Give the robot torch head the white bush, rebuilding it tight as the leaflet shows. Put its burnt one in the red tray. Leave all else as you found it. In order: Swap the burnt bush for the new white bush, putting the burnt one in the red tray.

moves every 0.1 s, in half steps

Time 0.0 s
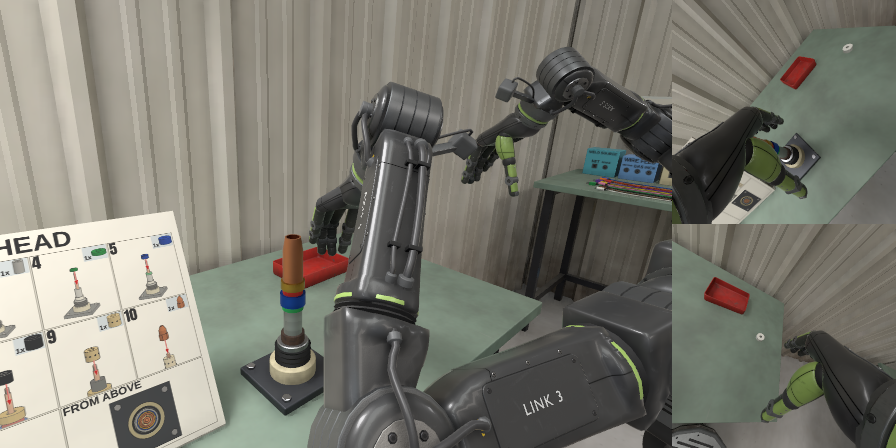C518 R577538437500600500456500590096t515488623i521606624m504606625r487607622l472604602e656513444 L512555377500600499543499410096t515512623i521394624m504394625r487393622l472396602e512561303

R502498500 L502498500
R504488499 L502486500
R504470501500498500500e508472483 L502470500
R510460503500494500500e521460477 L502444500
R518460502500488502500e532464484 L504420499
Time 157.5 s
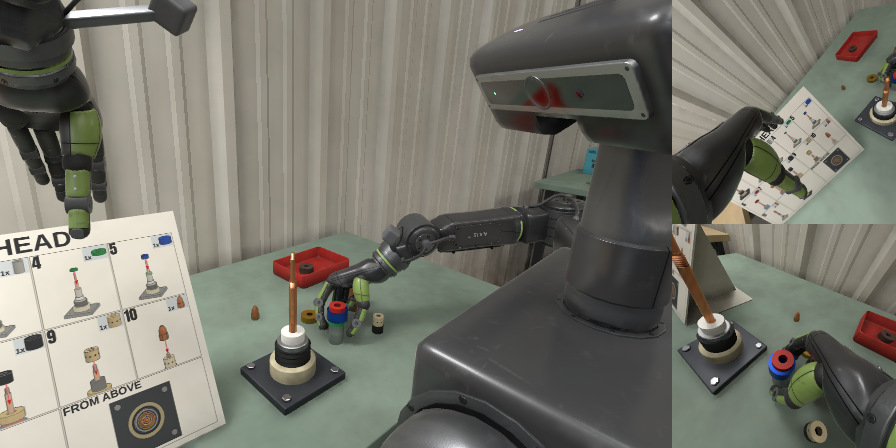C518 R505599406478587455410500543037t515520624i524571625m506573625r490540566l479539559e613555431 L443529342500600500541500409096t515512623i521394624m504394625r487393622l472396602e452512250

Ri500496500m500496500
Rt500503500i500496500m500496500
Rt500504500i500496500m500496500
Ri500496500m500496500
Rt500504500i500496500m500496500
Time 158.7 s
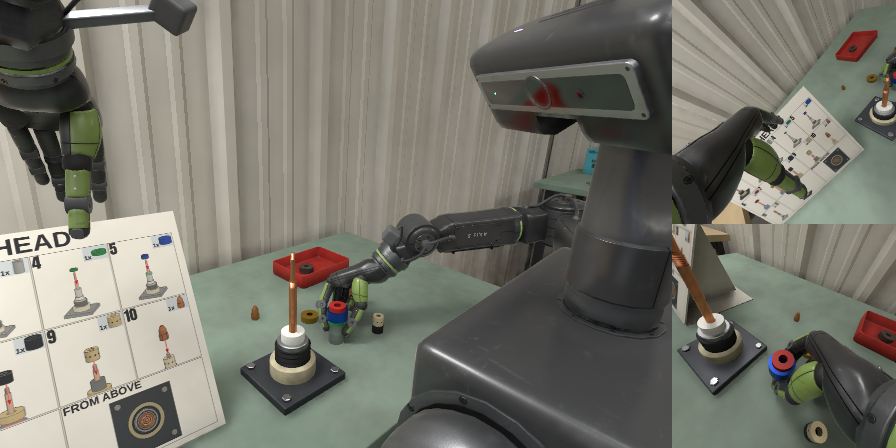C518 R505599406478587455410500543020t515529624i524563625m506564624r490540563l479539557e613555431 L443529342500600500541500409096t515512623i521394624m504394625r487393622l472396602e452512250

Ri499492498m500493498r500500497
Rl500500498
R500496500i498492498r500500497l500500498
R500488500l500500498
R500478500
R500464500t502516496m500492497r500501497l500501498
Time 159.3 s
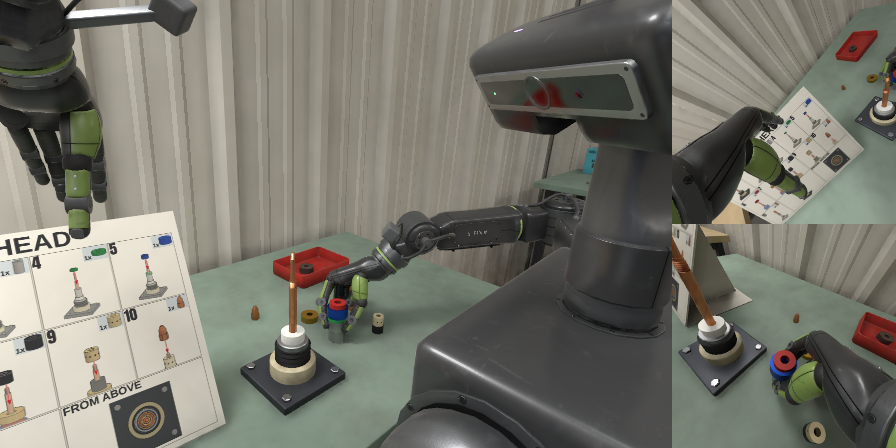C518 R505597407478587455410500543020t514529624i524562625m506564625r490540560l479540554e613554431 L443529342500600500541500409096t515512623i521394624m504394625r487393622l472396602e452512250

R502452498500498500500
R497440496
R493434491500496500500r499501499l500501498e488472502
R490430487500494500500e482470502
R490432485500494500500e482474502
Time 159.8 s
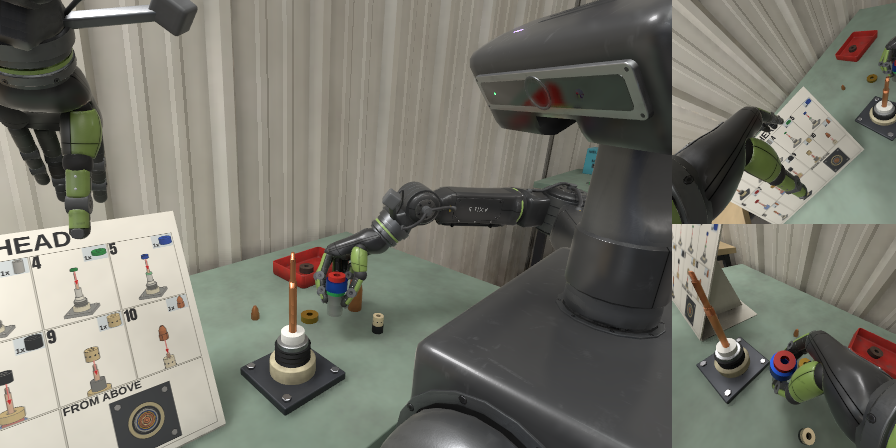C518 R504582405480587455409500541020t515529624i524562625m507564625r490542557l478541551e611549431 L443529342500600500541500409096t515512623i521394624m504394625r487393622l472396602e452512250

R490434483498494500500t503516495m499492497r500501499e482474502
R490432483500494500500
R490432483500494500500
R490434483
R490434483500494500500
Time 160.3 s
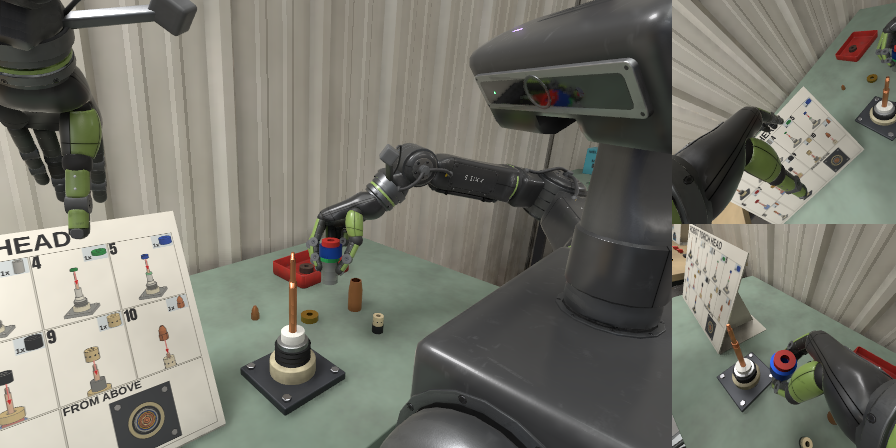C518 R501565400482587453407500536019t515529624i523563625m506564625r490542556l478542551e605542432 L443529342500600500541500409096t515512623i521394624m504394625r487393622l472396602e452512250

R490432483500494502500
R490432483500494502500
R490434483500494500500
R487438481500494500500e473464494
R485444476e473466494
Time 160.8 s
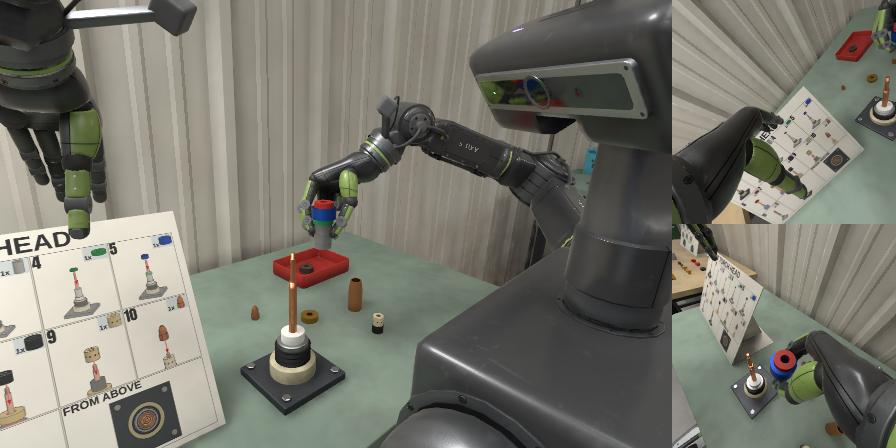C518 R498548396485587453405500530019t515529624i523563625m506564625r490542556l478542551e598534431 L443529342500600500541500409096t515512623i521394624m504394625r487393622l472396602e452512250

R482458468500498500500e469472494
R477470463498498500500e465476495
R474484459498498500500
R474492459
R477498463
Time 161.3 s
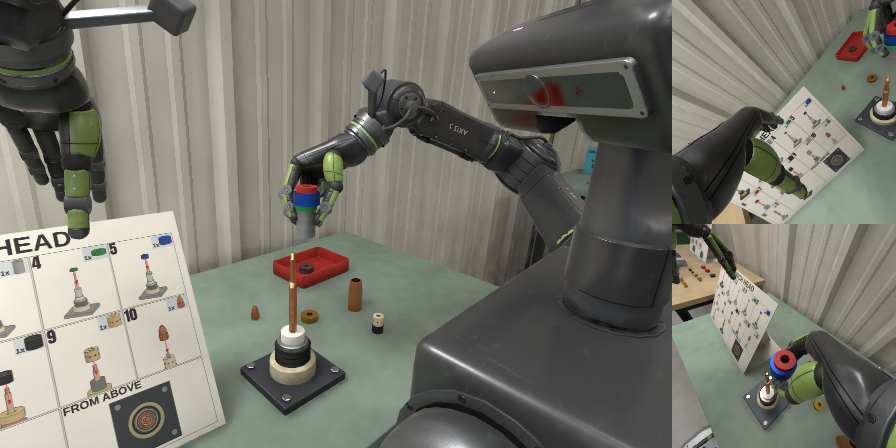C518 R492542386486586452404500529019t515529624i523563625m506564625r490542556l478542551e589528430 L443529342500600500541500409096t515512623i521394624m504394625r487393622l472396602e452512250

R482500468t501515495
R489506477
R496512486
R499510494
R502502500
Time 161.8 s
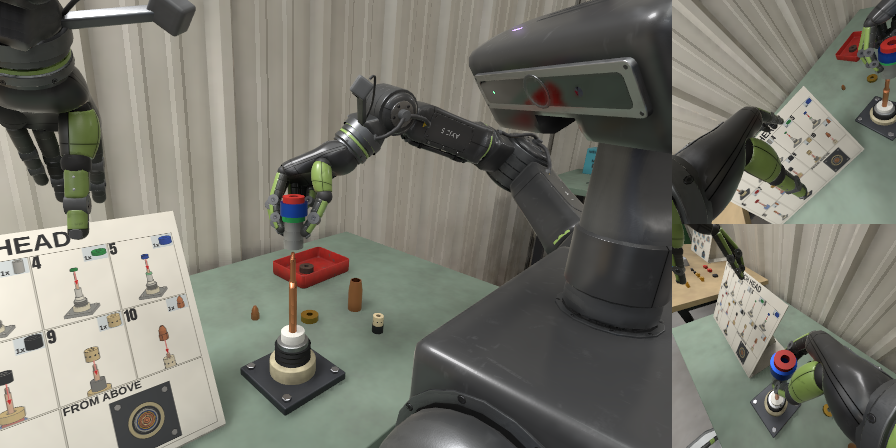C518 R489544380486586452404500529019t515529624i523563625m506564625r490542556l478542551e585527429 L443529342500600500541500409096t515512623i521394624m504394625r487393622l472396602e452512250

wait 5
R502496502
hold
hold
hold
R502498500504500501500
R502496498510500503500
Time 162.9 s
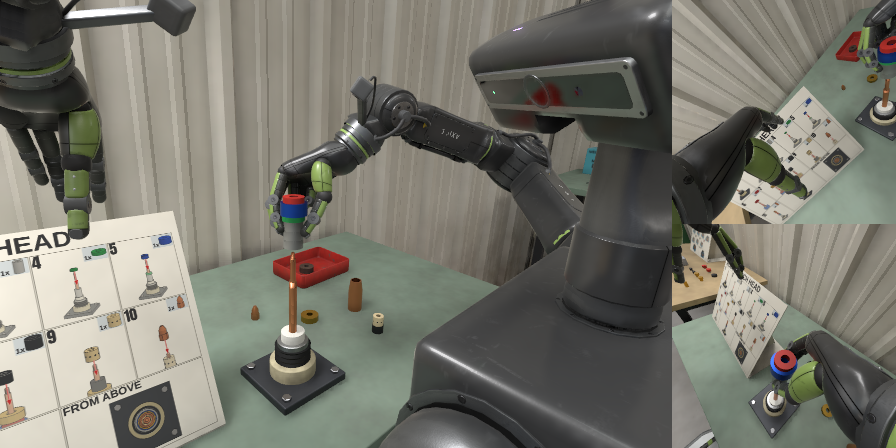C518 R488544381485587454404499529019t515529624i523563625m506564625r490542556l478542551e585527429 L443529342500600500541500409096t515512623i521394624m504394625r487393622l472396602e452512250

R499498496513500504500
R502502498
R502506500
R502508502
R502510500
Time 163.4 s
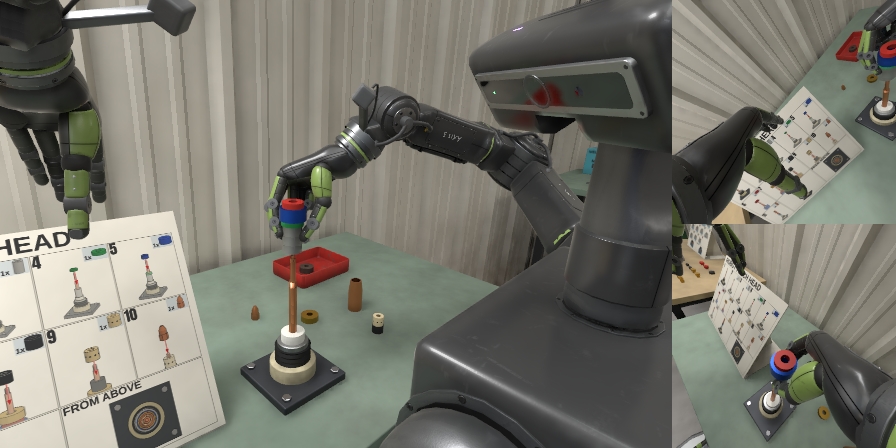C518 R488546381484589458404496529019t515529624i523563625m506564625r490542556l478542551e585526429 L443529342500600500541500409096t515512623i521394624m504394625r487393622l472396602e452512250

R502508500
R502508500
R504508499
R504508499e504500499
R502508500e504496497
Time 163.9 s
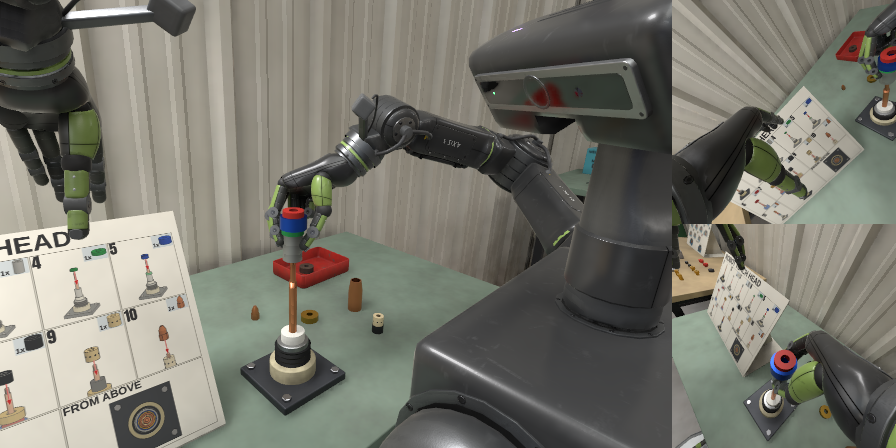C518 R488549381484589458404496529019t515529624i523563625m506564625r490542556l478542551e586527429 L443529342500600500541500409096t515512623i521394624m504394625r487393622l472396602e452512250

R502506500
R502508500
R502508500
R502508500
R502508500
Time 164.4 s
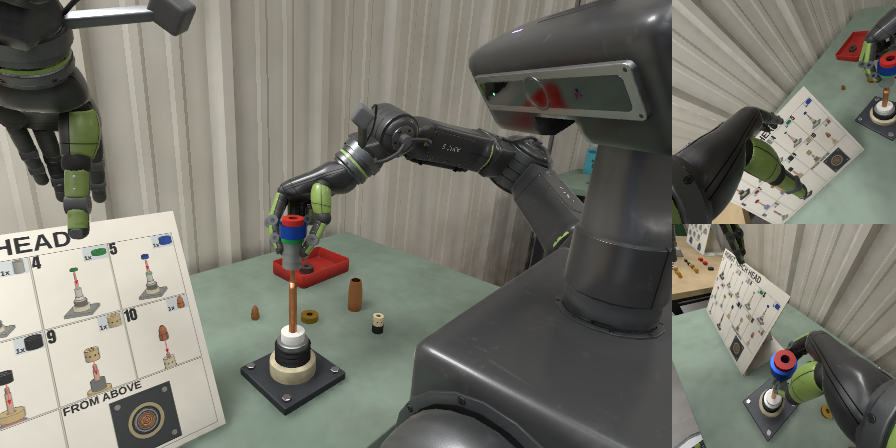C518 R488552381484589458404496529019t515529624i523563625m506564625r490542556l478542551e586528429 L443529342500600500541500409096t515512623i521394624m504394625r487393622l472396602e452512250

R502508500
R502506500
R502506500
R504508499
R504508501
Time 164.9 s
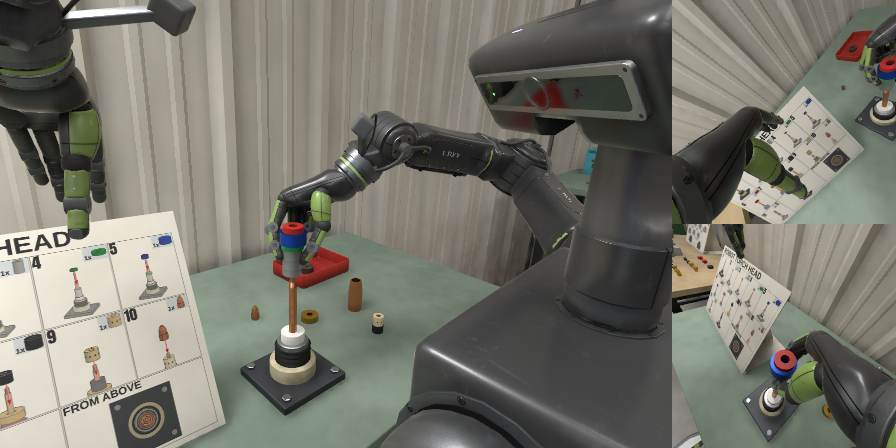C518 R488555380484589458404496529019t515529624i523563625m506564625r490542556l478542551e586529430 L443529342500600500541500409096t515512623i521394624m504394625r487393622l472396602e452512250

R502508502
R502508500
R502508500
R502508500
R502508500t500515496i499493498m500492496
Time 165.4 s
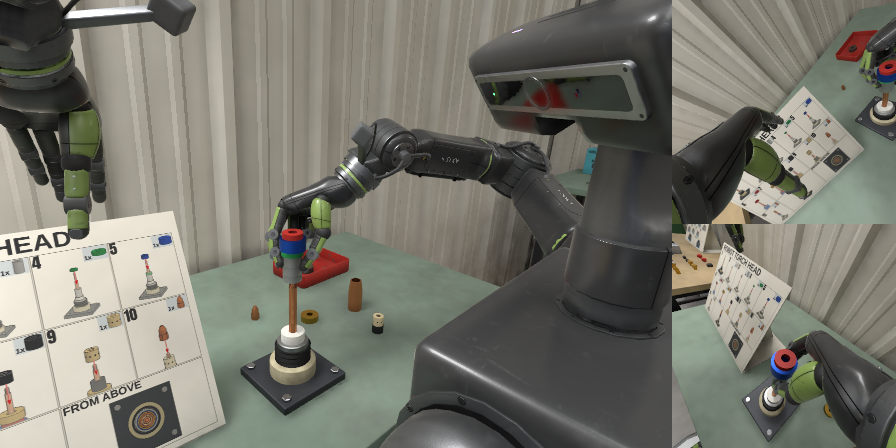C518 R488557381483589458404496529019t515529624i523563625m506564625r490542556l478542551e586530430 L443529342500600500541500409096t515512623i521394624m504394625r487393622l472396602e452512250

R502510500
R502498500500500500500
hold
hold
hold
hold
